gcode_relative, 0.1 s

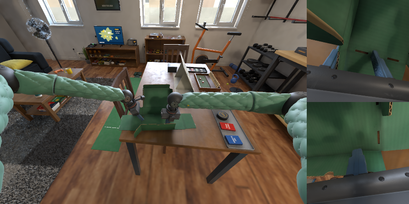R 621 -92 43, -1 14 -99, 8 -99 -14, 0. L 721 83 18, 5 -44 -90, -100 -7 -2, 61. Base. Head 0 40. Camera 147 0 642, 76 0 -65, 0 -100 0

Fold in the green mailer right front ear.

T1 G91 G1 X5.2 Y-2.2 Z22.8 A0.5 B0.0 C0.0 S0.5
T2 G91 G1 X0.0 Y0.0 Z0.0 A0.0 B0.0 C0.0 S61.4
